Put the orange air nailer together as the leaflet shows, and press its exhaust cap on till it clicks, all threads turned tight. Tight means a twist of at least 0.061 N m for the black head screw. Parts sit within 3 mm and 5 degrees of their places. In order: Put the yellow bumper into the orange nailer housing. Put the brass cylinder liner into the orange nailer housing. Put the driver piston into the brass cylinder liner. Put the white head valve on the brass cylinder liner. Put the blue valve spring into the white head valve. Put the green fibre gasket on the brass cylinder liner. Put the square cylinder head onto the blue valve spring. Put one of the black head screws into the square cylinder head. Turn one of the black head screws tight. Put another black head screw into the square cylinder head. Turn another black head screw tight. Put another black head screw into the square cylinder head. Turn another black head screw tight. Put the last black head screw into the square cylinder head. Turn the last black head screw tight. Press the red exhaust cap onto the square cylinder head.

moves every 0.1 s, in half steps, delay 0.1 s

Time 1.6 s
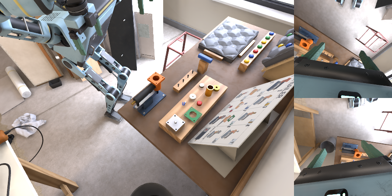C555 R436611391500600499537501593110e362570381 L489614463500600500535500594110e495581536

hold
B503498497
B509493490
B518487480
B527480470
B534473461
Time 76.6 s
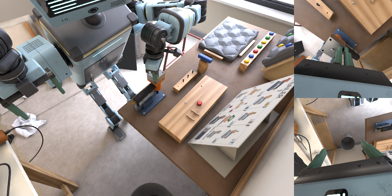C555 R412611323499600499570501572110e340570343 L497653383500600500462500408007e543613443

L501500499499610501500
L500498500500610500500
Re500502500 L500498500497610500500e500490503
L500496500499602501500
L500496500500562500500e500492503
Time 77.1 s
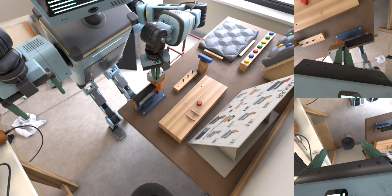C555 R412611323499600499570501572110e340570343 L497653383500600500401500486007e543616442

L501496499500522500500
hold
hold
L500496500500500500510
L500496500500500500507
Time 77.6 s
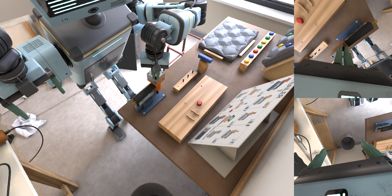C555 R412611323499600499570501572110e340570343 L497653383500600500401500514007e543615442

hold
L500500500
L500502500500492500500
L500502500500454500500
L500502500500414500500
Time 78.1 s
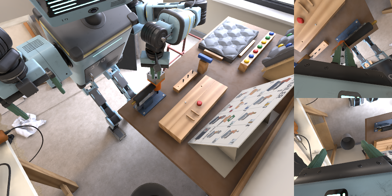C555 R412611323499600499570501572110e340570343 L497652383500600500401500512014e543615442

L499502501500398500500e498478507
L499502501501394499500
L500500500501392499500
L500500500500392500500
L500500500500392500500e497480506
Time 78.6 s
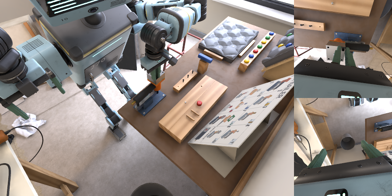C555 R412611323499600499570501572110e340570343 L497653383500600500430500429014e543611443

L500500500501394501500
L500500500501394499500e497474508
L500500500501392499500
L500500500500392500500
L500500500500392500500e496478507
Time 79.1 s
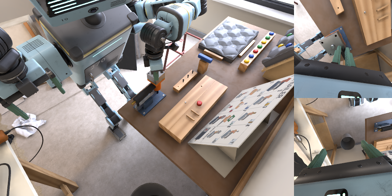C555 R412611323499600499570501572110e340570343 L497653383500600500523500403014e542605445

L501500501503394500500
L500498500500394500500
L500500500500392500500e493474507
L500500500500392500500
L501500499500394500500
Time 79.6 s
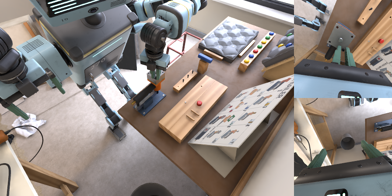C555 R412611323499600499570501572110e340570343 L497653383500600500594500467014e540599446

L500500500501394501500e490476504
L500500500501392501500
L500500500501392499500e487470504
L500500500501394499500
L500500500500394500500e486470505
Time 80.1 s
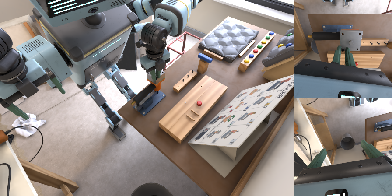C555 R412611323499600499570501572110e340570343 L497653383500600500578500562014e538592448

L501500501500392500500
L500498500500392500500
L500500500500394500500e482470504
L500500500501400499500
L500500500501438499500
